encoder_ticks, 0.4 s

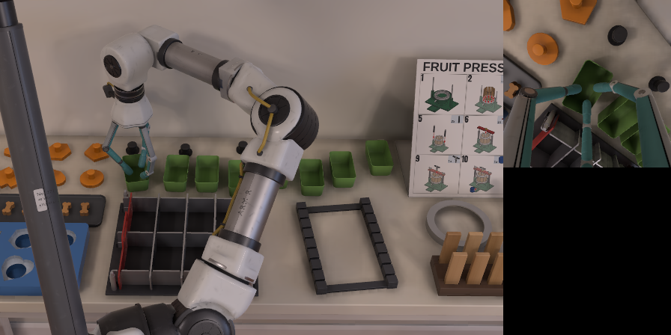R joints -13 141 44 87 -53 86 -52, 652 -220 876, 0 -1 -100, -12 -99 1, 24, tips 0 -17 198, 17 9 199, -16 9 198. Torso joints 69. Base. Camera -563 -7 1980, 69 -27 -67, -34 -94 3
1905,3647,2547,3042,1445,3023,1452,24,0,-17,198,17,9,199,-16,9,198,69,0,0,2048

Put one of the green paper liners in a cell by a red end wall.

1979,3659,2560,3019,1492,3107,1466,34,0,-23,200,19,13,200,-18,13,199,69,0,0,2048
